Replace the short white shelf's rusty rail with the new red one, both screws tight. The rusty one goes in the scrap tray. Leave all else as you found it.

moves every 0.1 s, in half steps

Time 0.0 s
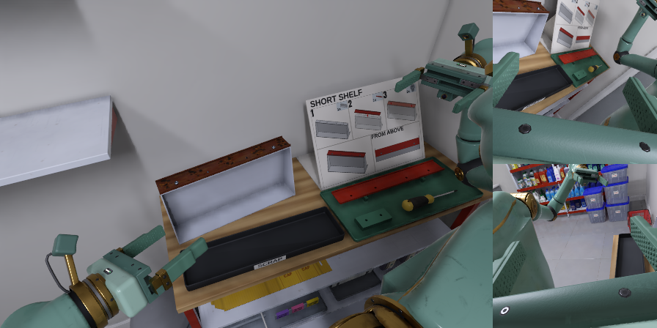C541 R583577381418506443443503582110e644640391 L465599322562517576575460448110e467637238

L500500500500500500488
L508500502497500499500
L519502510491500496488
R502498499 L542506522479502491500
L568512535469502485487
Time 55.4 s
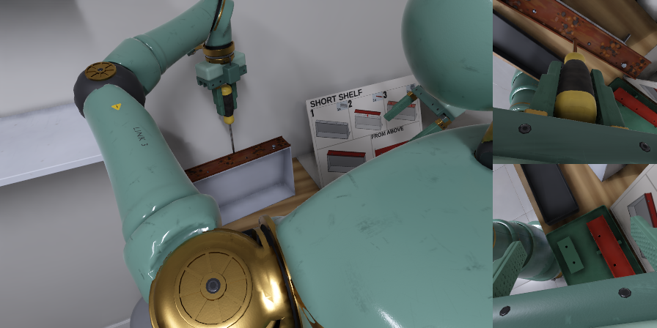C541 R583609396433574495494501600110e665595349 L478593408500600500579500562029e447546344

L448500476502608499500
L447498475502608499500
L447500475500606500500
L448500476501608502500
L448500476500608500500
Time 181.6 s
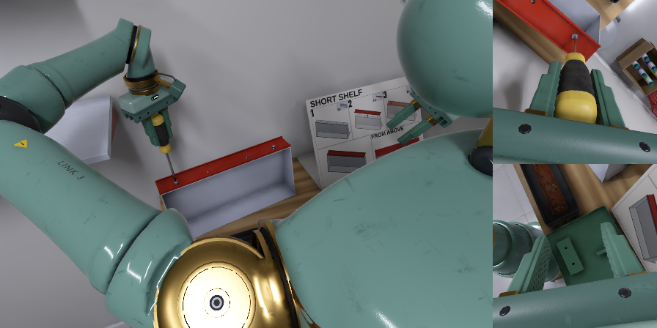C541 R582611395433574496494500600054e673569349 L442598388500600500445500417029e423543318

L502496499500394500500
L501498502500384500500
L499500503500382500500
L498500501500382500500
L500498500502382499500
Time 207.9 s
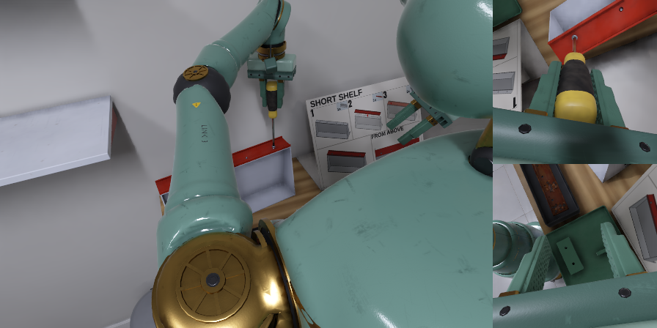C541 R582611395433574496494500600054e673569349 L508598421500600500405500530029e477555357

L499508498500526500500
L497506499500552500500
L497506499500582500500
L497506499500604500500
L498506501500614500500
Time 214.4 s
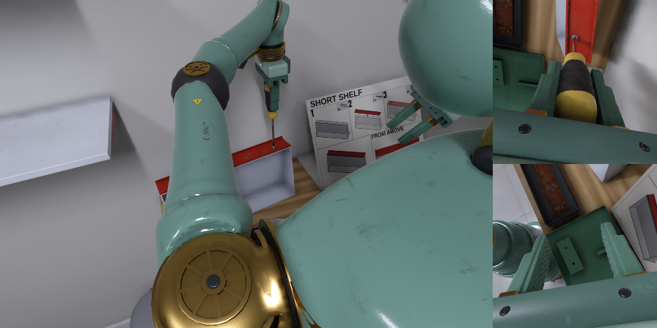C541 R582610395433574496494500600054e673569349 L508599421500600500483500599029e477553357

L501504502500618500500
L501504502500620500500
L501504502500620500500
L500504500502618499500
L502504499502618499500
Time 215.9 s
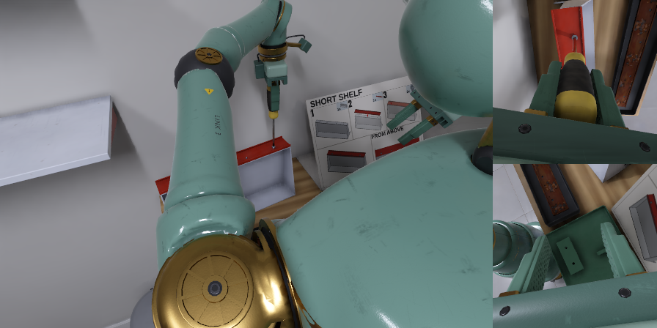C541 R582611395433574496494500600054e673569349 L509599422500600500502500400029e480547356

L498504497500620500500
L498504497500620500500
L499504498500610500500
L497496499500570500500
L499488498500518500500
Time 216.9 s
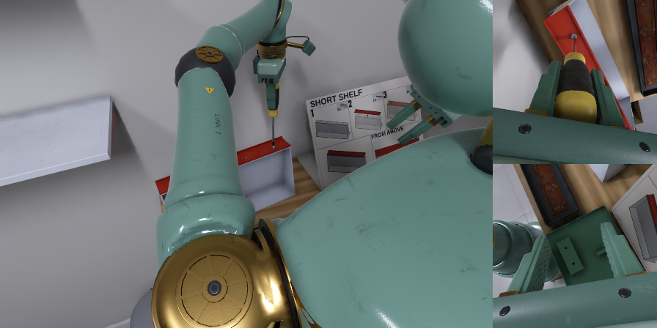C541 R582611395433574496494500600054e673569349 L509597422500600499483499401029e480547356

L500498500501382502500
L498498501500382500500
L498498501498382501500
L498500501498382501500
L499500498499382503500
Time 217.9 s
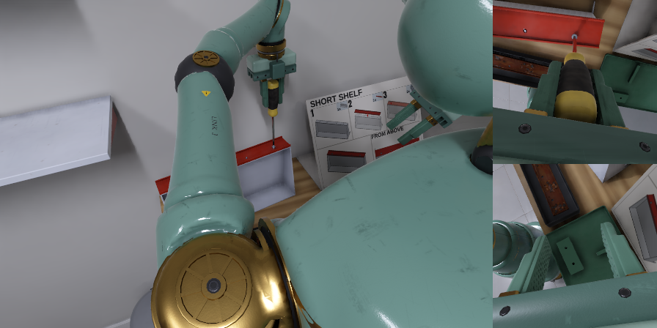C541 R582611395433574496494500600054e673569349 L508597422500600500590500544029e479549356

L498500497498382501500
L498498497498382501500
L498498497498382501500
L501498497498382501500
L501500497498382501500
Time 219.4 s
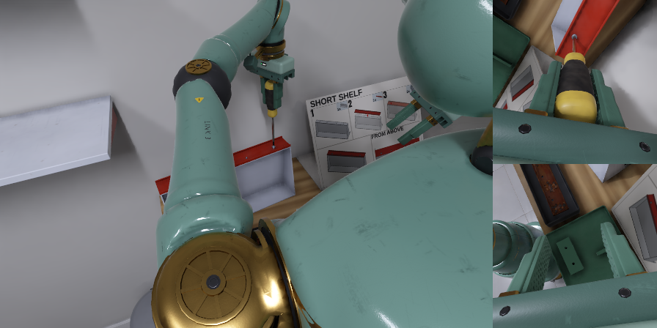C541 R582611395433574496494500600054e673569349 L508598421500600499433500574029e478552357

L497510499502548499500
L497504499502592499500
L498504501500614500500
L499504503501620502500
L501504502501620502500
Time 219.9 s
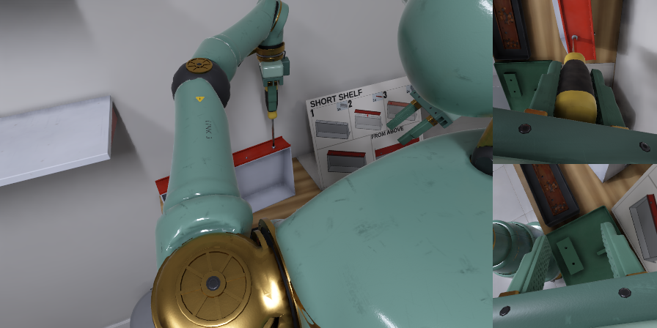C541 R582611395433574496494500600054e673569349 L508599422500600500505500600029e478551356

L500504500502618499500
L500504500502618499500
L501504502500620500500
L503504501501620502500e508502502
L502504499502620499500
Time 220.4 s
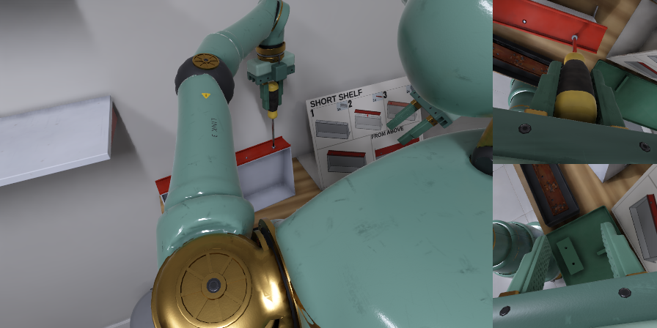C541 R582611395433574496494500600054e673569349 L508599422500600500591500542029e479550356

L500504500502620499500
L500504500500620500500
L502504499500620500500
L502504499500620500500
L501504497502620499500
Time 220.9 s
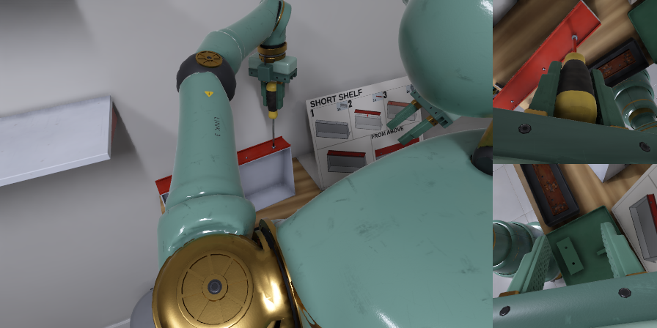C541 R582611395433574496494500600054e673569349 L509599422500600500578500438029e480549356

L501504497502618499500
L499504498500620500500
L499504498500620500500
L498504497500620500500
L498504497502620499500
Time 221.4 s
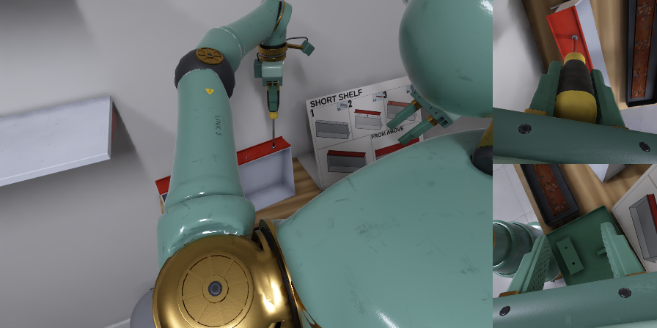C541 R582611395433574496494500600054e673569349 L509599422500600500480500402029e479547356

L498504497500620500500
L499504498500610500500
L499496498500570500500
L499490498500520500500
L498488501500456500500
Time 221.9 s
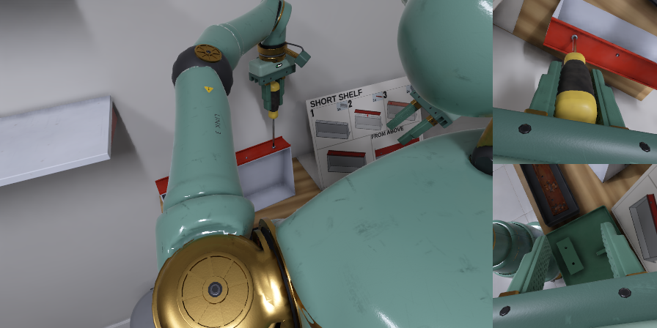C541 R582611395433574496494500600054e673569349 L509598421500600500420500440029e479546355

L500492500498408501500
L500498500498386501500
L501500502499384503500
L501498502501382502500e497512504
L500498500500382500500
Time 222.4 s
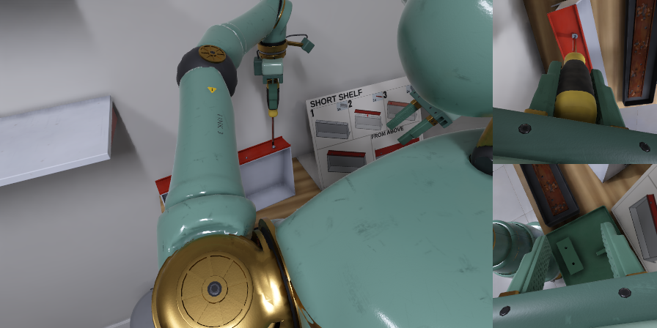C541 R582611395433574496494500600054e673569349 L509597422499600499494499400029e480547356

L498498501500382500500
L498500501498382501500
L500500500499382503500
L497498499499382503500
L497498499500382500500
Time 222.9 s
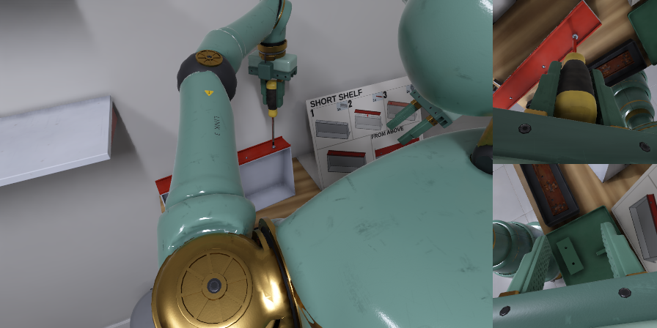C541 R582611395433574496494500600054e673569349 L508597422499600500591500459029e480549356

L497498499500382500500
L496498497498382501500
L498498497498382501500
L499498498498382501500
L499500498498382501500
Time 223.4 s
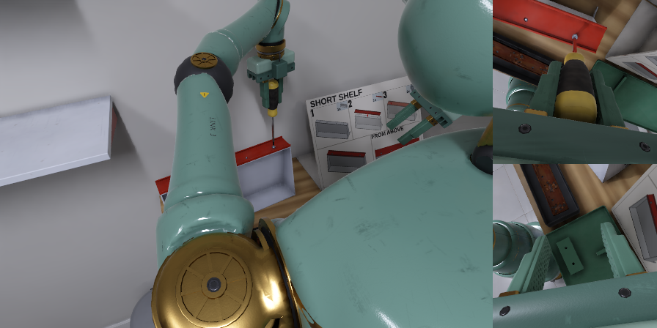C541 R582611395433574496494500600054e673569349 L508597422500600500584500554029e479550356

L500500496498382501500
L500498496499382503500
L498498497498382501500
L501498497498382501500
L501498497498382501500
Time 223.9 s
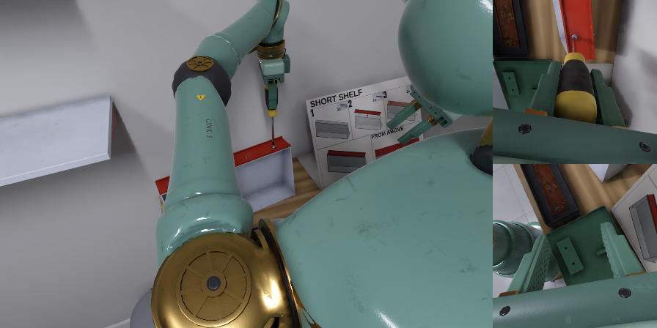C541 R582611395433574496494500600054e673569349 L508597422500600500480500598029e478551356

L503498496498390501500
L501500497500430500500
L499500498500474500500
hold
hold
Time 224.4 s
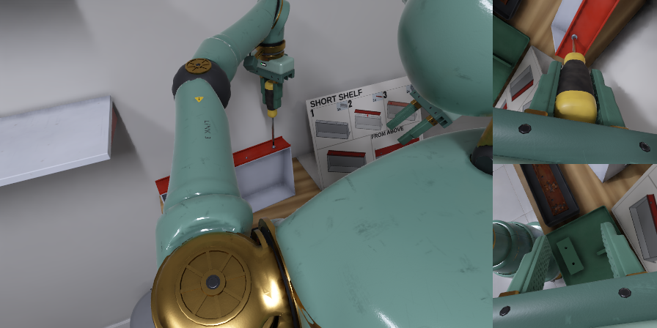C541 R582611395433574496494500600054e673569349 L508597421500600500433500574029e478552357

L501506497
L501514497500508500500
L499510498500548500500
L498504501502592499500
L498504501502614499500e500502500
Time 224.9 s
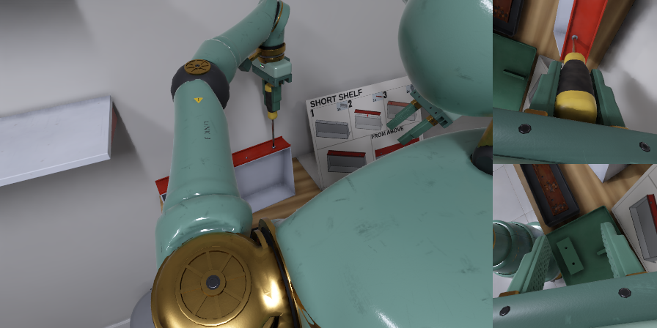C541 R582610395433574496494500600054e673569349 L508599421500600500462500592029e477552356

L499504503500618500500
L501504502500620500500
L501504502502620499500
L500504500502620499500
L501504502502620499500
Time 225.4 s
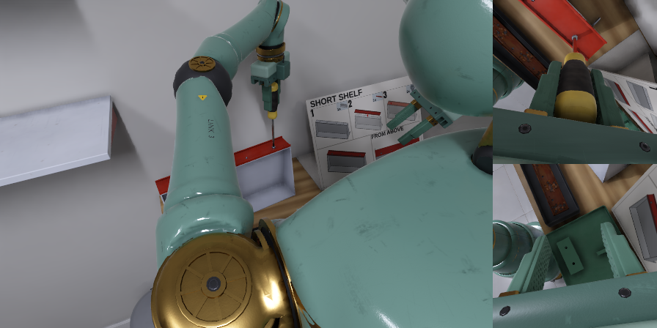C541 R582611395433574496494500600054e673569349 L508599422500600500565500576029e478551356

L503504501500620500500
L503504501500620500500
L502504499502618499500
L502504499502618499500
L502504499502620499500
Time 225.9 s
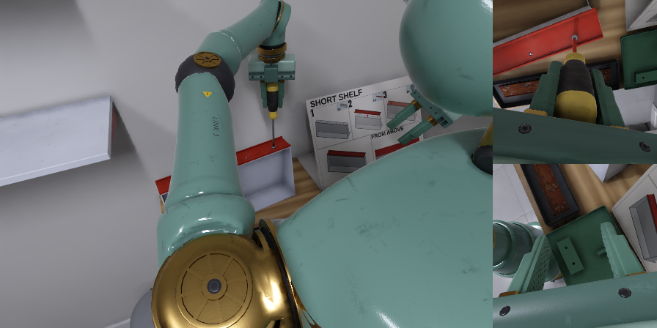C541 R582610394433574496494500600054e673569349 L508599422500600500597500477029e480549356

L502504499500620500500
L501504497500620500500
L501504497500620500500
L501504497501620497500
L501504497499620498500
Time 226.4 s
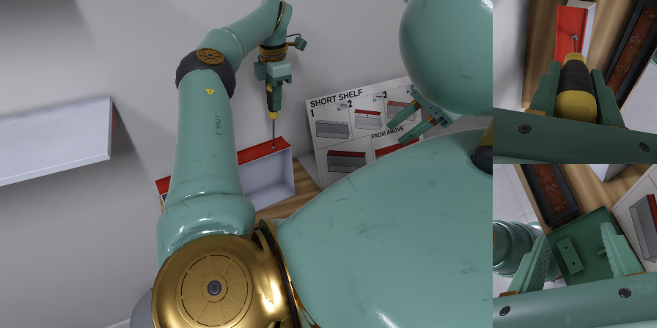C541 R582610395433574496494500600054e673569349 L509599422500600500524500403029e480548356

L501504497500620500500
L500504496502620499500
L498504497502620499500
L497504499499612498500
L497496499500570500500
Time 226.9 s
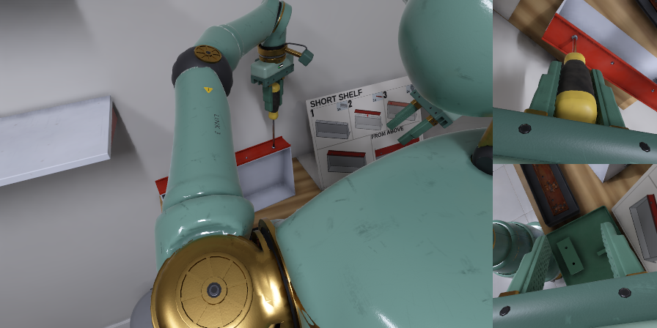C541 R582610394433574496494500600054e673569349 L509599421500600500432500426029e479546356

L500490500500518500500
L500488500500456500500
L502494499498408501500e504510503
L502498499498386501500
L501500502498384501500
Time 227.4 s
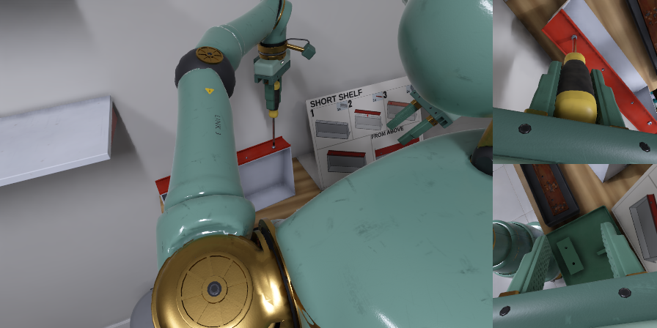C541 R582611395433574496494500600054e673569349 L509598421500600499463499407029e480547356

L499498503501382502500
L500498500501382502500
L499498498498382501500
L497498499498382501500
L498498501499382503500
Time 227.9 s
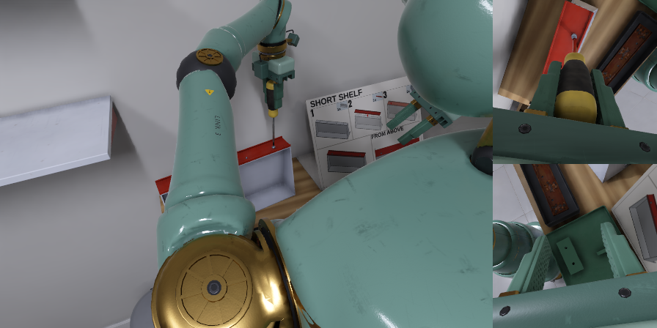C541 R582611395433574496494500600054e673569349 L509597422500600499565500424029e480548356

L498500501499382503500
L499500498500382500500
L497498499500382500500
L497498499498382501500
L499498498498382501500
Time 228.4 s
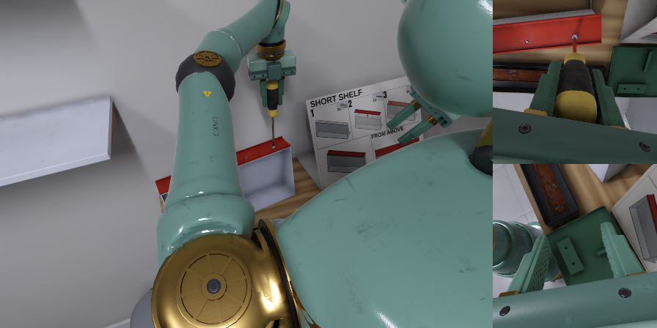C541 R582611395433574496494500600054e673569349 L508598422500600500597500524029e480549356

L498498497499382503500
L498498497499382503500
L498498497498382501500
L498498497498382501500
L498500497498382501500e492514502
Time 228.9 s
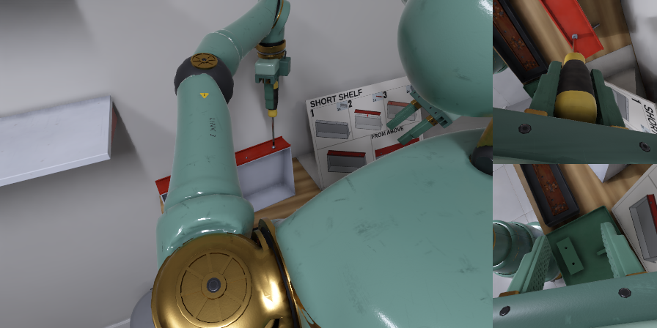C541 R582611395433574496494500600054e673569349 L508597422500600500523501597029e479550356

L500500496498382501500
L501498497498382501500
L503498496498390501500
L503500496500430500500
hold
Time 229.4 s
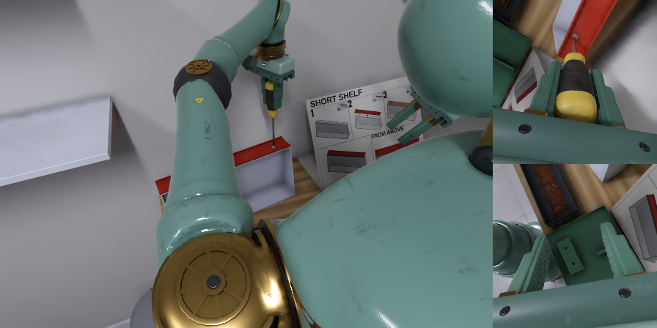C541 R582611395433574496494500600054e673569349 L508598421500600499434500575029e478552357

L500498500500496500500
hold
hold
L499500498
L496502497
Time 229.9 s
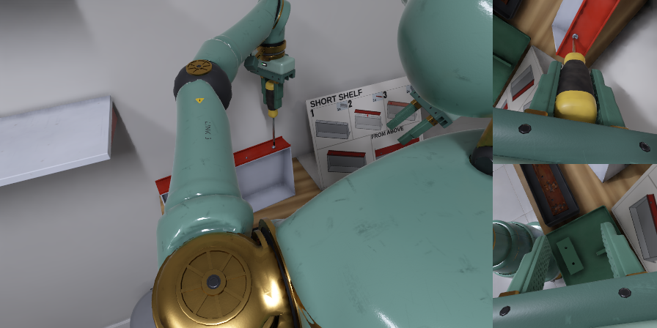C541 R582611395433574496494500600054e673569349 L508598421500600499433500574029e478552357

L496506497
L499510498500508500500
L500510500500548500500
L498506501500592500500
L498504501502614499500
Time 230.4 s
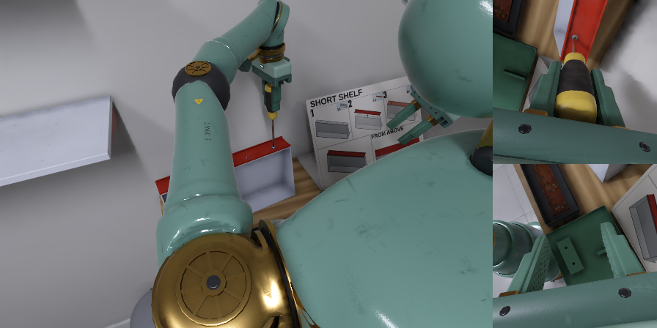C541 R582610395433574496494500600054e673569349 L508599421500600500462500592029e477553357

L498504501502618499500
L498504501500620500500
L501504502500620500500
L501504502501620502500
L502504499503620501500
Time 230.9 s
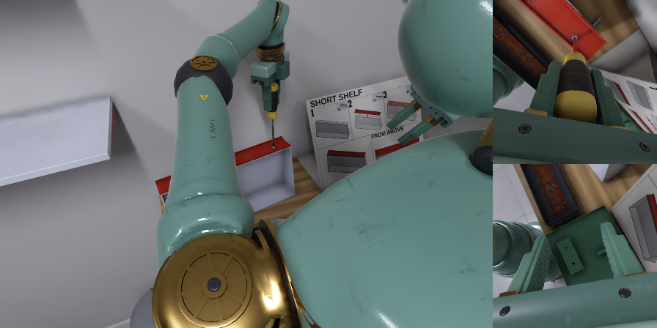C541 R582611395433574496494500600054e673569349 L508599422500600500565500576029e479551356

L500504500502618499500
L501504502500618500500
L503504501500620500500
L502504499502620499500
L501504497502620499500
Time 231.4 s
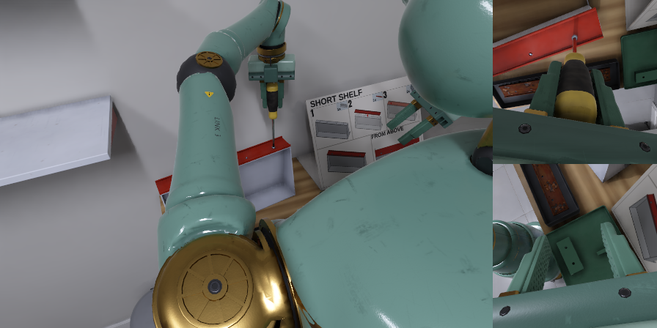C541 R582611395433574496494500600054e673569349 L508599422500600500597500477029e480549356

L501504497502620499500
L502504499500620500500
L502504499500620500500
L501504497500618500500
L498504497502618499500
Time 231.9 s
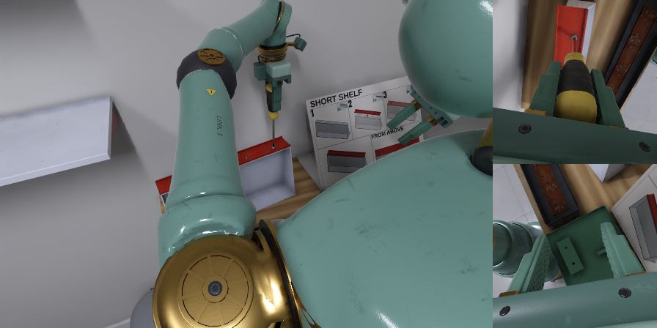C541 R582611395433574496494500600054e673569349 L509599422500600500524500403029e480548356

L498504497502620499500
L499504498500620500500
L499504498500620500500
L499504498500612500500
L499496498500570500500
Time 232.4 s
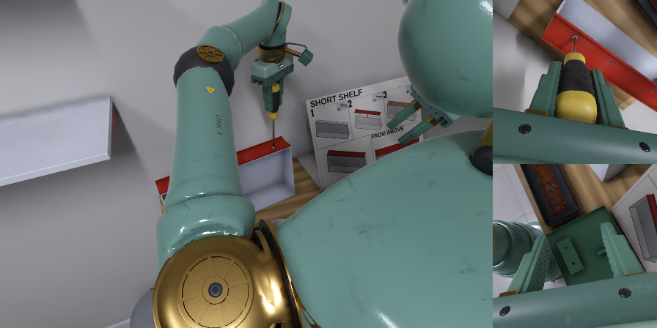C541 R582611395433574496494500600054e673569349 L509599421500600500426500433029e480546356

L497490499500520500500
L500488500500460500500
L502494499500414500500
L502498499499394503500e501510502
L500498500498392501500
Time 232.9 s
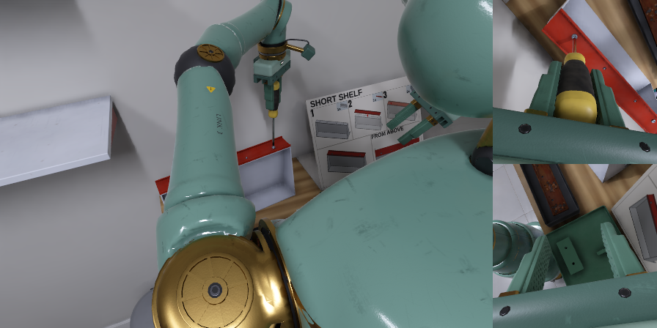C541 R582610395433574496494500600054e673569349 L509598421500600500450500413029e480547356

L499500503500392500500
L499498503501390502500
L498498501501390502500
L500498500500392500500
L499498498498392501500
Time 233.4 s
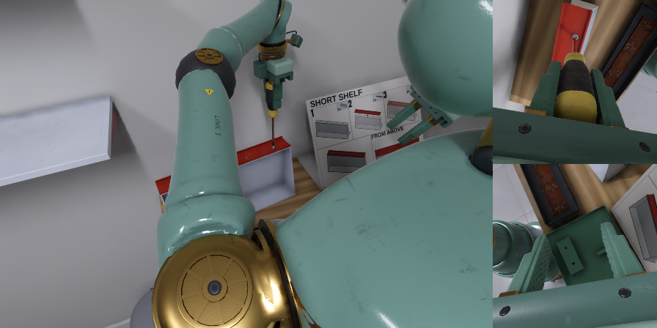C541 R582611395433574496494500600054e673569349 L509598422500600500547500412029e480548356

L497500499498390501500
L497500499498390501500
L497498499498390501500
L499498498499390503500
L499498498501390502500
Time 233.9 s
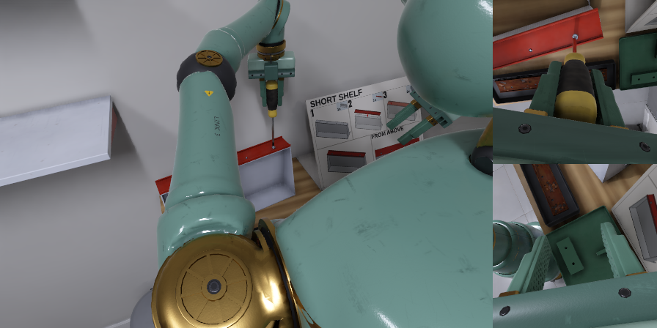C541 R582611395433574496494500600054e673569349 L508598422500600499600500494029e480549356

L499498498501392502500
L498498497498398501500
L499498498498436501500
L499498498500476500500
hold
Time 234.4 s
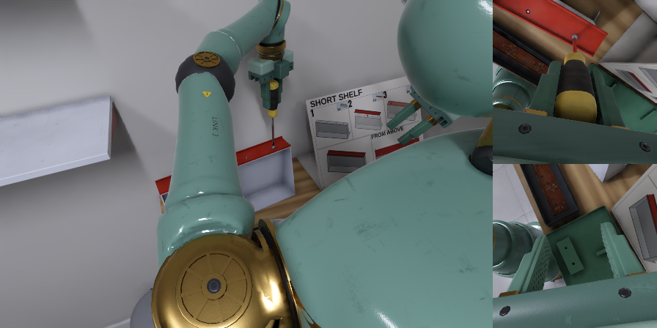C541 R582611395433574496494500600054e673569349 L508598422500600500574501567029e479549356

L499500498
hold
L500508500
L500514500500506500500
L500510500500546500500
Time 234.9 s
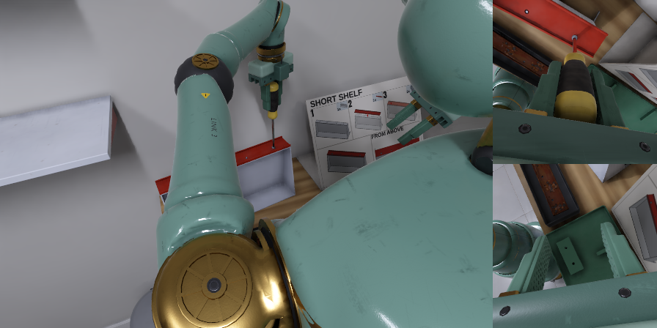C541 R582611395433574496494500600054e673569349 L508599422500600500575500566029e479550356

L502504499500590500500
L503504501502610499500
L502504499502614499500
L502504499502614499500
L502504499500616500500
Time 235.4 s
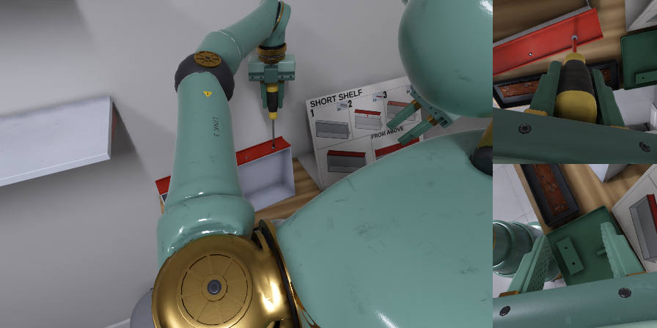C541 R582611395433574496494500600054e673569349 L508599422500600500598500478029e479549356

L502504499500616500500
L502504499500614500500
L501504497502614499500
L501504497502608499500
L501504497500570500500
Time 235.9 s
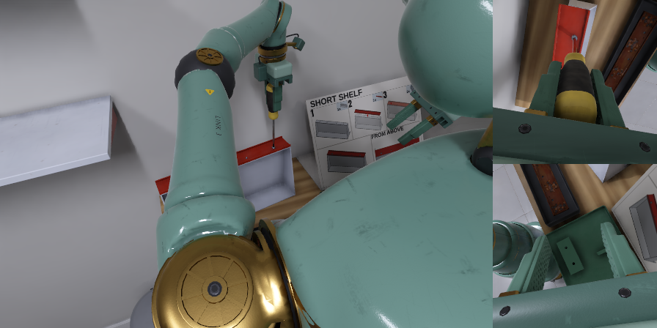C541 R582610395433574496494500600054e673569349 L509599422500600500532500405029e480548356

L500504500500528500500
hold
hold
L501504497500542500500
L501504497500574500500
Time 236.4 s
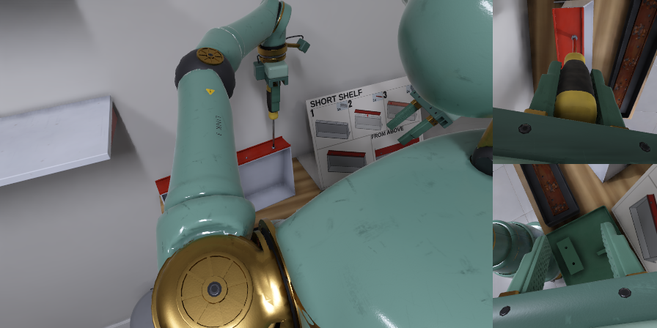C541 R582610395433574496494500600054e673569349 L509599422500600500519500402029e480547356

L501504497500558500500
L501504497500526500500
hold
hold
L499504498500522500500
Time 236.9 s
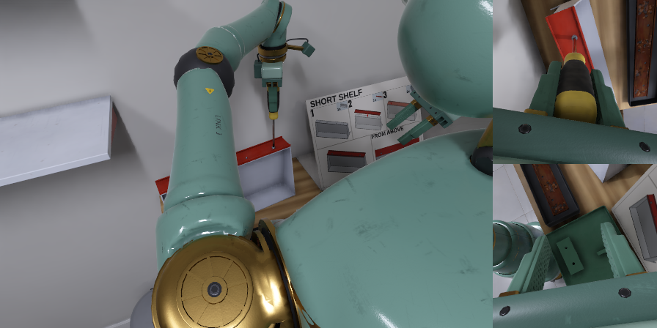C541 R582611395433574496494500600054e673569349 L509599422500600500489500401029e480547356

L499504498500538500500
L499504498500530500500
hold
hold
R496498497501498502500 L500504500498492501500
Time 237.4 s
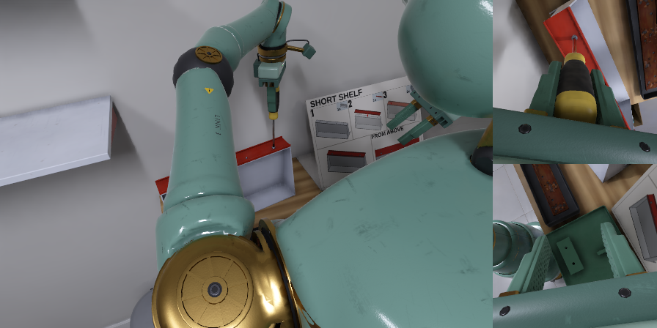C541 R582611395433574496494500600054e673569349 L509599421500600500474500403029e479547356

R491498496500498504500 L500504500498478501500
R480496493498496508500 L500498500500482500500
R472494491497496511500 L501490497500492500500
R465494487497494515500 L500476496
R462492485498492517500 L502464492
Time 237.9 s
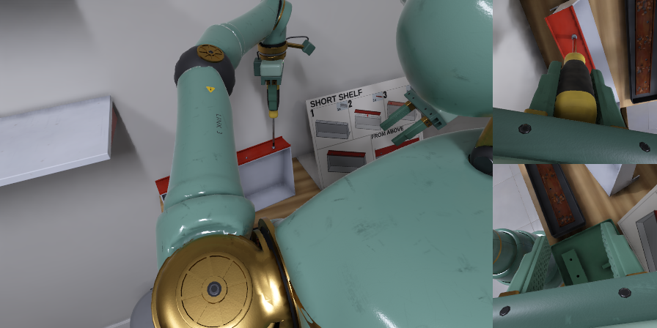C541 R578610393428569493492501600054e672570350 L509598422500600500485500401029e480546355

R461490483498492517500 L508466477e483482494
R461490483496492518500 L513472461
R459492484496492518500 L516482443502496499500
R459492484498492517500 L521490431502488495500
R461490483498492517500 L526500428501470486500
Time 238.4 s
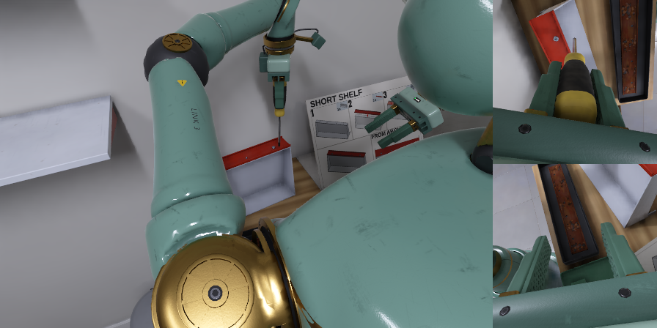C541 R566607389418555485483502599054e669573354 L513591410501600501489501401029e469541352

R461490483496492518500 L527512434501448477500
R459492484496492518500 L530528442498424464500
R460490486496494518500 L528536448495406455500
R462490485496494518500 L529540449487398448500
R461490483497492520500e483514519 L531540448477398442500e424614467
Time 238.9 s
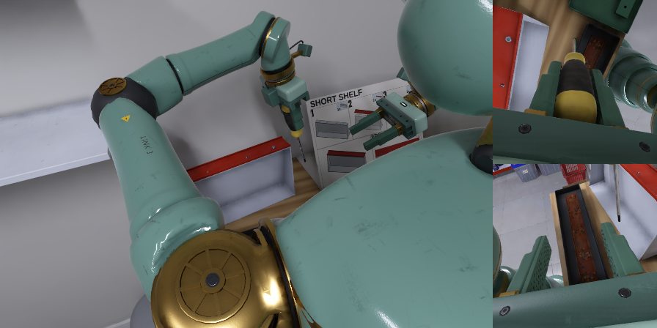C541 R555605385411541478477502597054e666577359 L521599395531595511556491417029e447556346

R461490483499492519500 L531540448468402438500e433624457
R463490484498492517500 L530538451462406436500
R466492485497492515500 L528536452455414436500
R472494486496494514500 L526534453451424438500
R479496491499496510500 L522528462457440448500
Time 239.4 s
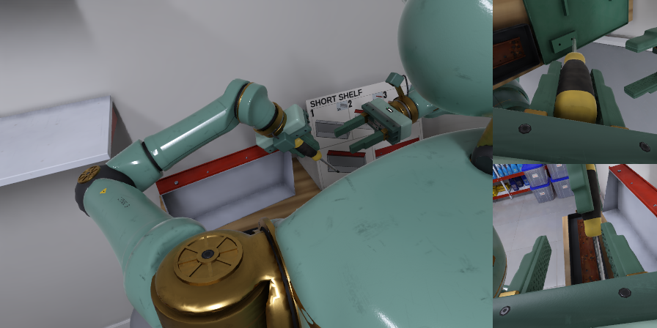C541 R546603381408527471470500595054e660582363 L529609382566572522574434493029e434587333

R485500494498498505500 L517520472467458461500
R483508494499500503500 L509512483480478477500
R476520490 L505506493491490489500
R466530489
R458536487
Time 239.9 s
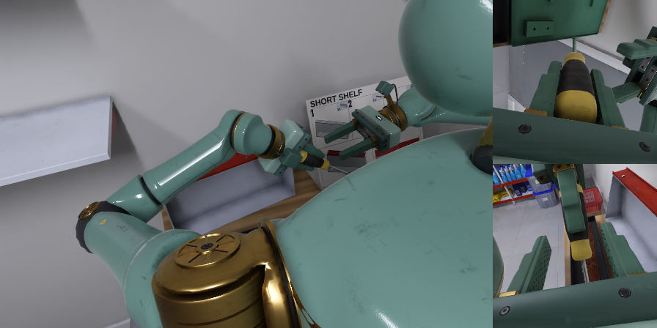C541 R540607379407524471470499595054e656586366 L532612378574562526558421519029e432597326

R461534487
R467528491
R480520493 L499498498
R491510496500500500460
R496502497500500500460
